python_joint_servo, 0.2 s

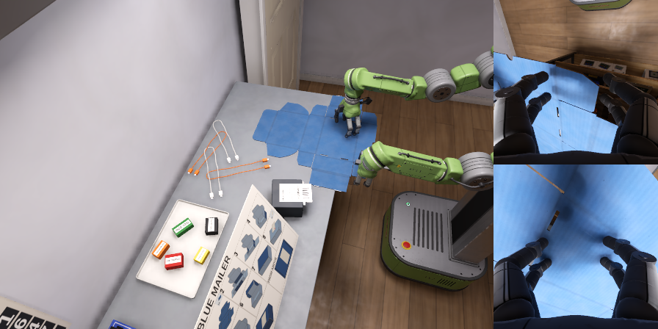R joints -16 14 42 49 49 -132 -61, 568 -59 17, 1 1 -100, -57 82 0, 80, tips 19 -48 146, 18 48 146, -18 48 147, -18 -48 147. L joints 10 -20 60 66 76 -133 -43, 469 156 9, 5 -43 -90, -1 90 -44, 80, tips 18 48 146, 18 -48 147, -18 -48 147, -18 48 147. Torso joints 685. Base. Camera 579 966 1036, 27 -55 -79, -94 -32 -9
right.servo_j([-0.273, 0.243, 0.739, 0.850, 0.848, -2.303, -1.062])
right.gripper.move(0.080)
right.move_thumb(0.019, -0.048, 0.146)
right.move_index(0.018, 0.048, 0.146)
right.move_middle(-0.018, 0.048, 0.147)
right.move_ring(-0.018, -0.048, 0.147)
left.servo_j([0.177, -0.357, 1.052, 1.146, 1.327, -2.324, -0.746])
left.gripper.move(0.080)
left.move_thumb(0.018, 0.048, 0.146)
left.move_index(0.018, -0.048, 0.147)
left.move_middle(-0.018, -0.048, 0.147)
left.move_ring(-0.018, 0.048, 0.147)
torso.move(0.685)
base.move(0.000, 0.000, 0.000)

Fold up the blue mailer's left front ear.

right.servo_j([-0.274, 0.242, 0.728, 0.852, 0.838, -2.289, -1.067])
right.move_index(0.018, 0.048, 0.147)
left.servo_j([0.122, -0.377, 1.087, 1.157, 1.321, -2.317, -0.690])
